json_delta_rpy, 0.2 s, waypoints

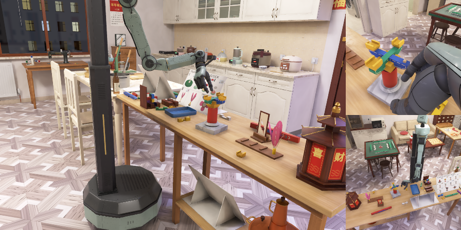R 524 -290 215, 33 -41 -85, -79 -62 -1, 27, tips 19 25 149, 20 88 150, 8 53 89, -13 48 80. Base. Camera -232 -1714 556, 32 89 -31, 94 -33 2

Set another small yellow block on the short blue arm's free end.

{"arm": {"position": {"x": -13.3, "y": 47.1, "z": -16.6}, "rotation": {"roll": 4.8, "pitch": 3.5, "yaw": 12.1}, "thumb": {"thumb_x": -0.1, "thumb_y": -0.6, "thumb_z": 0.0}, "index": {"index_x": 0.0, "index_y": -0.1, "index_z": 0.0}, "middle": {"middle_x": 0.0, "middle_y": 0.1, "middle_z": 0.2}, "ring": {"ring_x": 0.0, "ring_y": 0.0, "ring_z": 0.1}}, "base": {"forward": 0.1, "left": 0.0, "turn_left": 0.0}}
